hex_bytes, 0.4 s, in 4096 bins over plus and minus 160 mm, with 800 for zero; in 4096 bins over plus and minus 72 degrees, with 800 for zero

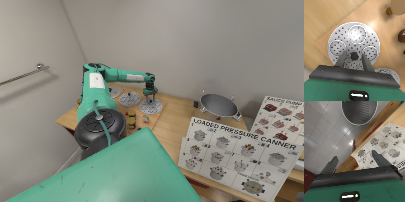R 370 309 -25, 0 100 0, -54 0 84, 110. L -11 584 666, 5 99 -14, -94 0 -33, 48. Base. Head 57 41. Camera 1455, 0 66 75, 100 0 0

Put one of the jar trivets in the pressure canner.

8008008008008008000008077FD7FE80F7FA802EC9800800800800800
